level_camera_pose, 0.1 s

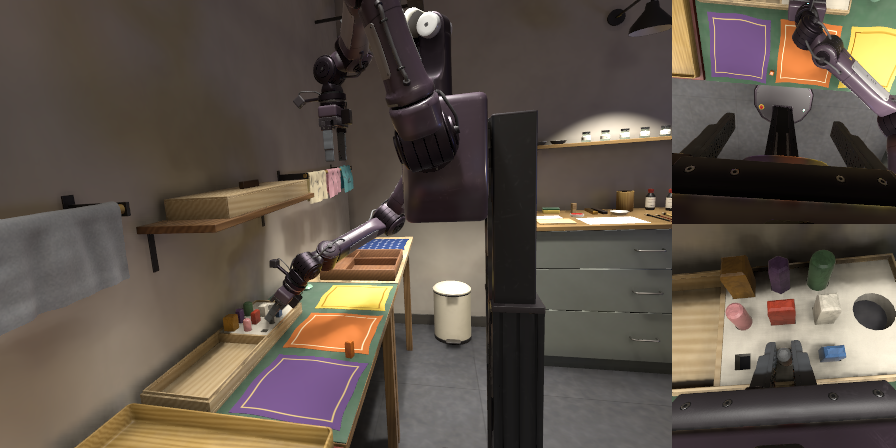R -236 460 1114, -62 76 17, 26 0 97, 16. L 2 -7 995, 0 100 0, 27 0 96, 110. Base. Camera 519, -1 17 99, 100 7 0
R441615529438576517526500597016 L500498499500600500527500596110 B500500500

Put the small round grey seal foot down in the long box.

R441616529438576517526500597000
